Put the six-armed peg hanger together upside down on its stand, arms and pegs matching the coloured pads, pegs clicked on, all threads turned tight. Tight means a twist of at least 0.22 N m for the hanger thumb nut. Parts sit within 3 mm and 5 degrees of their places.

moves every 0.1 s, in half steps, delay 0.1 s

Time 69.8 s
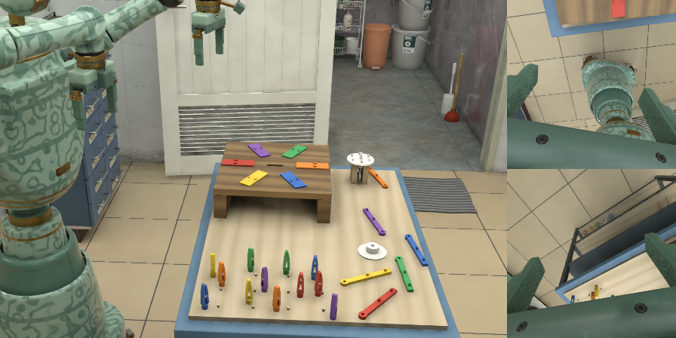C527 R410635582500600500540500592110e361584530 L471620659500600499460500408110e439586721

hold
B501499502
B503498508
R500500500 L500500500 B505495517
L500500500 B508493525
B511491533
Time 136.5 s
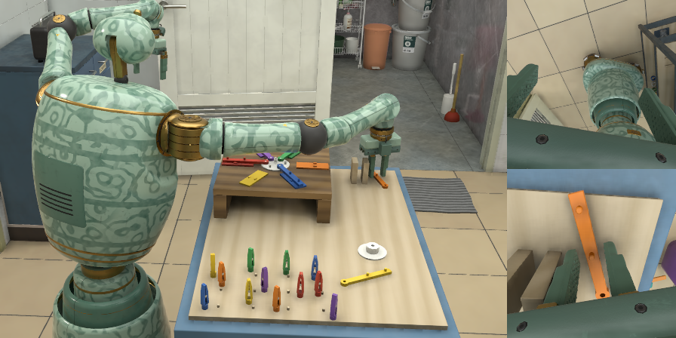C527 R596710661500600500597500523028e538659617 L413664760495600492584500445110e348619741

R499436494
R502434482
R506458471
R511498461
R510528465
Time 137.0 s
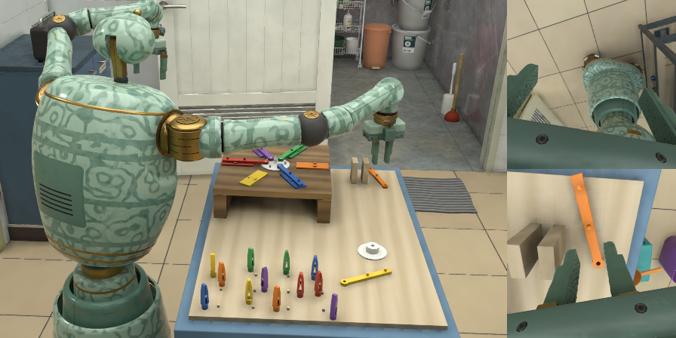C527 R597699655500600500597500523028e538653614 L413664760495600492584500445110e348619741

R505542479
R500536492
hold
hold
R500498498
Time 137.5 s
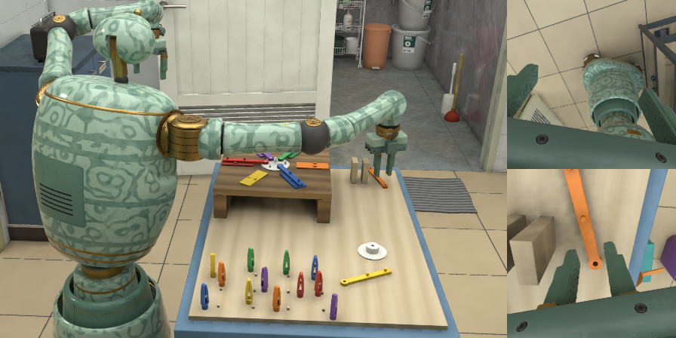C527 R598706653500600500597500523028e539656611 L413664760495600492584500445110e348619741

hold
hold
R498516498
R497530495
R499530496
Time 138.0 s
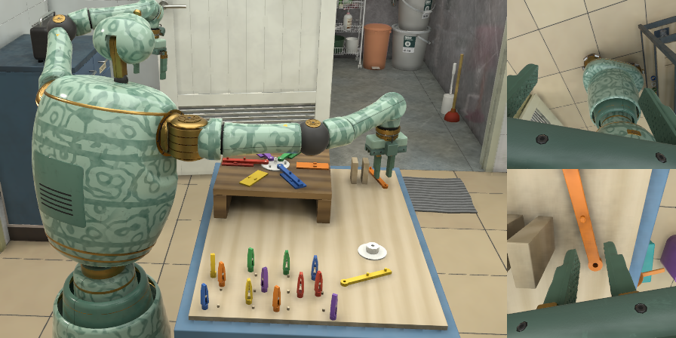C527 R598710652500600500597500523028e539658610 L413664760495600492584500445110e348619741

R498520498
hold
hold
R500498500
R500500500500500500472
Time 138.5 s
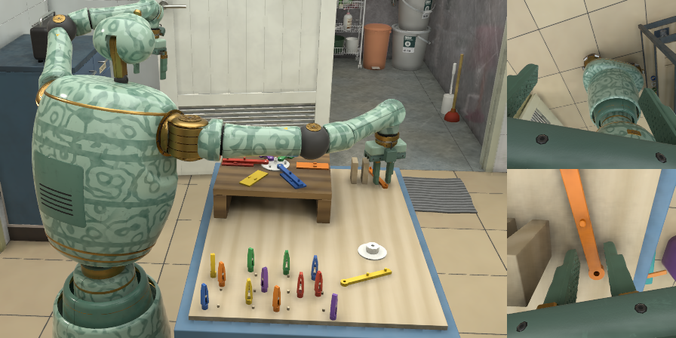C527 R598712652500600500597500523028e539659610 L413664760495600492584500445110e348619741

hold
hold
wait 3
R498470498
R497438497500502500500
R483408494500514500500
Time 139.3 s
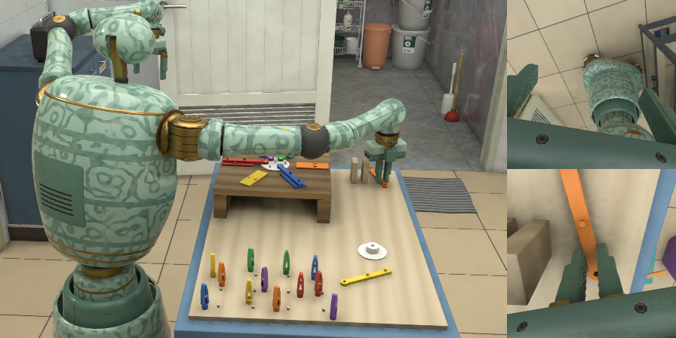C527 R598708652500600500597500523013e539656610 L413664760495600492584500445110e348619741

R461392491500530502500
R432400483500552502500
R407418477500574502500
R388442471500588502500
R376464469499598504500
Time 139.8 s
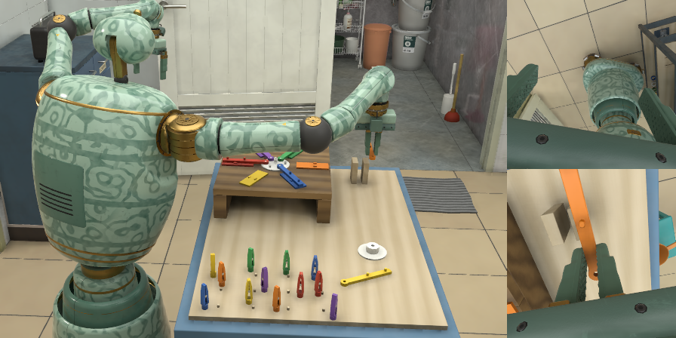C527 R581684648501600500598499478013e537650592 L413664760495600492584500445110e348619741

R370480467499604504500
R368488469499606504500
R368492469499604504500
R372496468499602504500
R386504471499592504500
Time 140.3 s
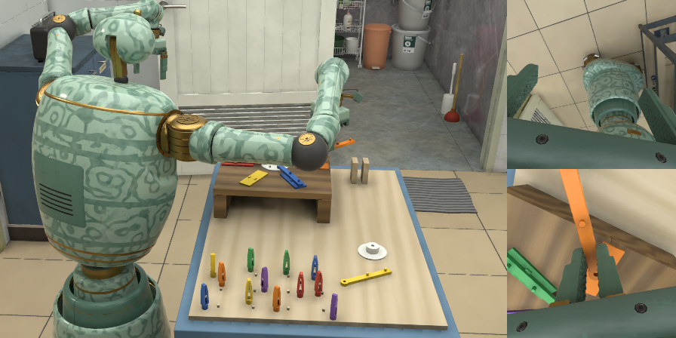C527 R547680640501600500539499408013e532653574 L413664760495600492584500445110e348619741

R405512477499576504500
R437524486502548502500
R469532493502524502500
R488524497
hold
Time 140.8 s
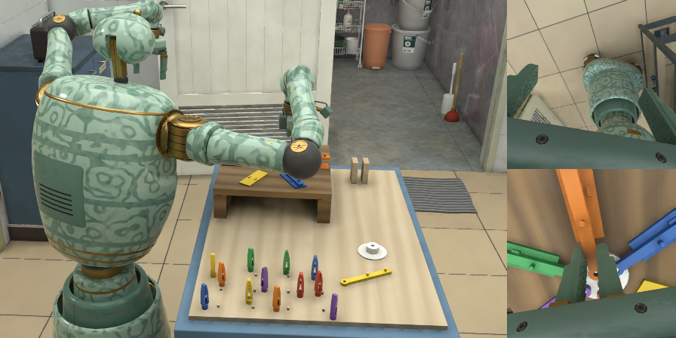C527 R530685636500600500491500400013e529652567 L413664760495600492584500445110e348619741

hold
hold
R500500498
R502504500498500498500
R502508500
R500510500498498500500
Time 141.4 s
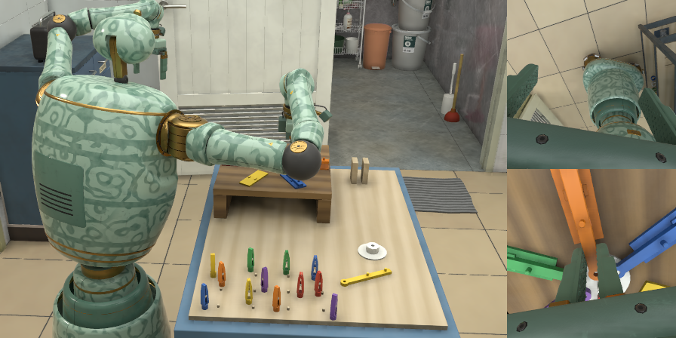C527 R530686636501600500491500400013e529653568 L413664760495600492584500445110e348619741

R498510500
R498508500
R500504498500502498500
R500502498
R500502500500500500500
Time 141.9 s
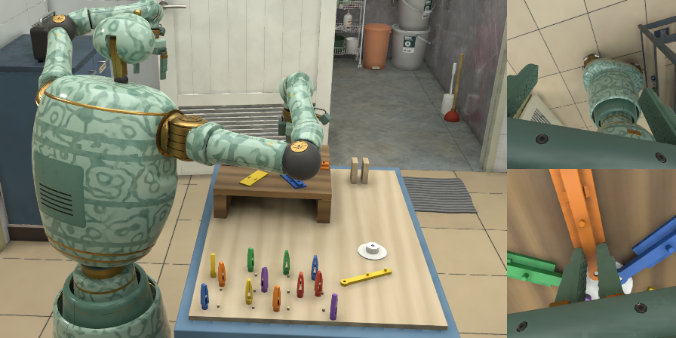C527 R530688636501600499491499400013e529653567 L413664760495600492584500445110e348619741

R498502500
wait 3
R500500500500500500515
hold
hold
R498498500
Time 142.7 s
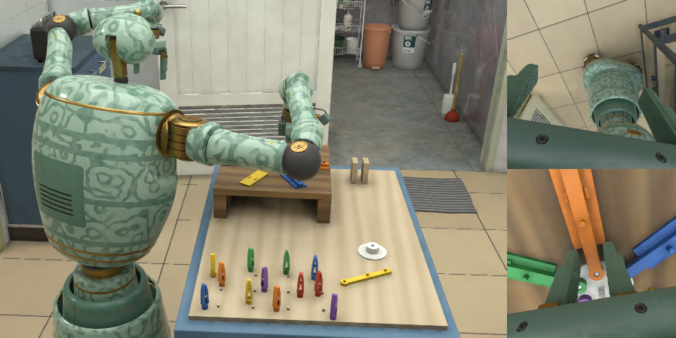C527 R530689636501600499491499400028e529653567 L413664760495600492584500445110e348619741

R498494498
R498480498
R500464500
R500456500
R500458500
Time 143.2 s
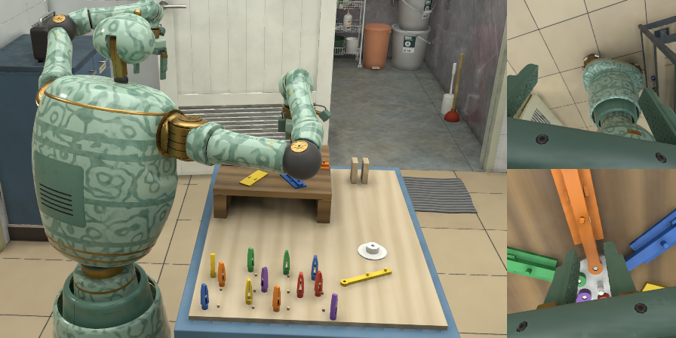C527 R530683636501600499491499400028e530652569 L413664760495600492584500445110e348619741

R498474500
R498490500
hold
hold
B500501497
B501502490
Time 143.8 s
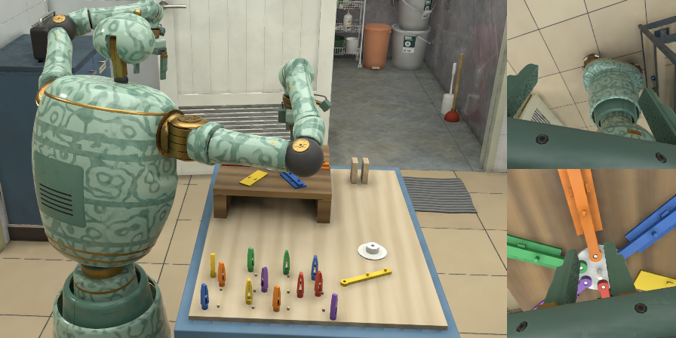C527 R530679636501600499491499400028e530652570 L413664760495600492584500445110e348619741

B503505478
B504508467
B505510456
B506512447
B508514438
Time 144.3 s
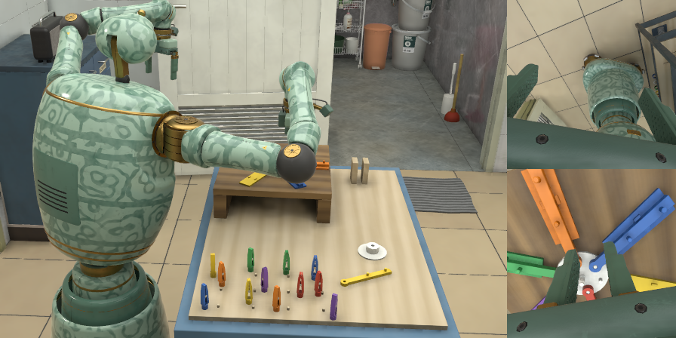C527 R530679624501600499479499402028e521652557 L427664760494600492577500436110e363619750

B509515431
B509516427
B509516424
B510517421
B510517422
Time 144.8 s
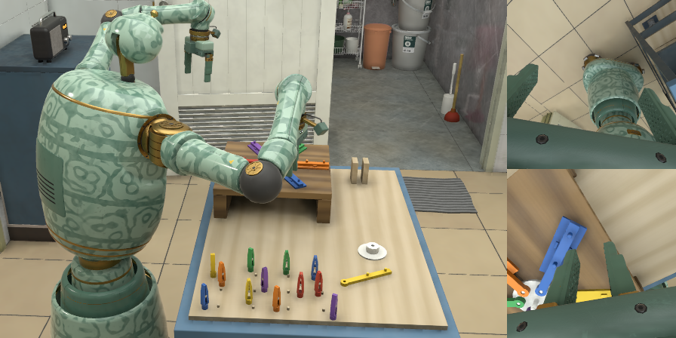C527 R523679596501600499454499411028e496652533 L461664755492600494557500418110e398619763

B510517424
B509516428
B508515434
B507513440
B506511449
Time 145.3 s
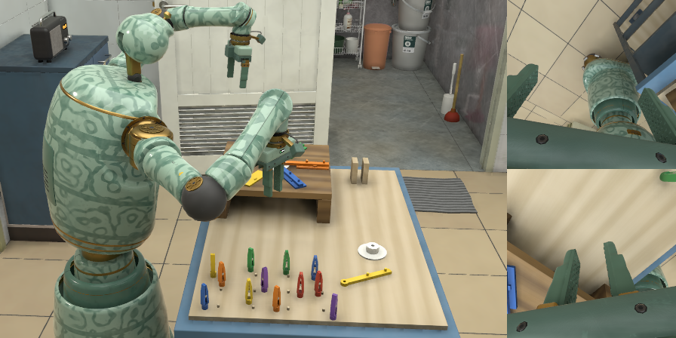C527 R510679571500600499432499427028e468652518 L493664741491600497532500405110e432619765

B505509459
B504507470
B502504481
B501502492
hold
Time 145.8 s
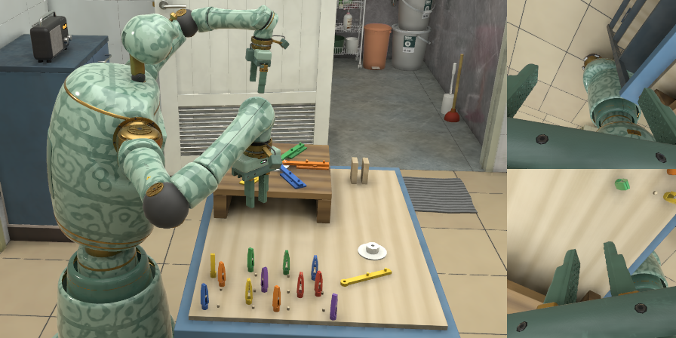C527 R502679561500600498424499436028e456652514 L506664732490600498521500402110e446619764

hold
hold
hold
R521506490500520500500 L493498521501500494500
R546514479500542500500 L489500541503500488500
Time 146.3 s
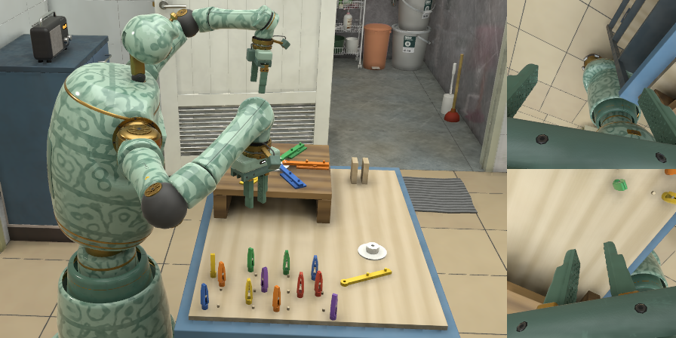C527 R503679561500600498422499437028e457652515 L506664732491600498521500402110e444620765

R573522467500566498500 L488500546503500486500
R591530457500586498500 L489500539503500488500
R603534451500596498500 L493498521
R607534450500598498500
R607534450500598498500
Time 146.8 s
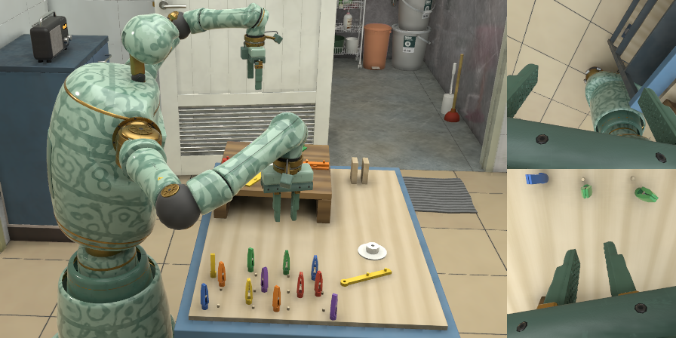C527 R525686551500600499400500503028e467656519 L503664741500600500521500402110e438623771

R607536450500598498500e562508536
R607534450500598498500e566500543
R605534451498598498500e570496552
R593542457498586498500e566500555
R575546465498568498500e556502553
